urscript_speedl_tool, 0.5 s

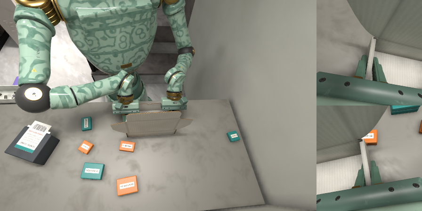R -88 661 256, 6 78 -63, -99 0 -10, 9. L 119 650 275, 4 74 -67, -100 -3 -9, 15. Base. Camera 685, 7 87 49, 100 -8 0

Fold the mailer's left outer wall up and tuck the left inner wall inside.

speedl(in_tool([0.000, 0.000, 0.000, 0.00, 0.00, 0.00]), a=5) # right
rq_move(240) # right
speedl(in_tool([0.004, 0.006, -0.005, -0.01, 0.00, 0.00]), a=5) # left
rq_move(245) # left
set_base([0.000, 0.000, 0.000])
